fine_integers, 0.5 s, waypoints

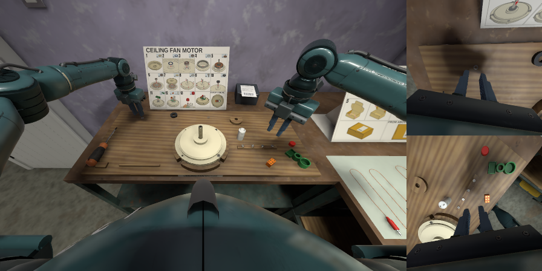R 413 -232 154, 1 0 -100, -72 -70 -1, 20. L 621 309 57, 0 0 -100, -26 -97 0, 25. Base. Head 0 48. Camera 108 0 466, 67 0 -74, 0 -100 0
41348,-23240,15416,-28877,12234,-54,2020,62137,30933,5741,-31103,4082,-48,2465,0,0,0,-5,8392

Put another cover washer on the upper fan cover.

37280,-29874,17760,-28932,12248,22,2020,62427,30932,4941,-31083,4061,-163,2465,-11,8,2,-19,8374
